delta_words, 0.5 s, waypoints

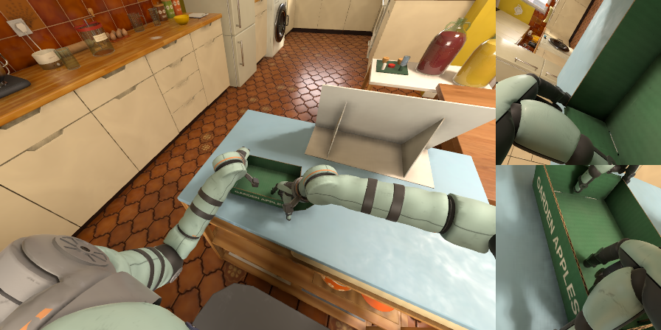R 68 531 286, -15 97 -19, -37 12 92, 64, tips 13 -11 103, 13 94 102, 5 37 63. L -54 509 446, -13 94 31, -31 26 -92, 57, tips 20 7 103, 13 -89 104, 5 -37 62. Base. Camera 545, -5 76 65, 100 7 0

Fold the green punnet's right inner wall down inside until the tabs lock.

R right 2 down 13 near 4 tipnear 3 tipright 1 close 15t500500500i499480505m500500500 L left 4 down 16 away 1 tipaway 1 cw 2 tipleft 3 close 1t491498500i500499500m500500500 B500500500
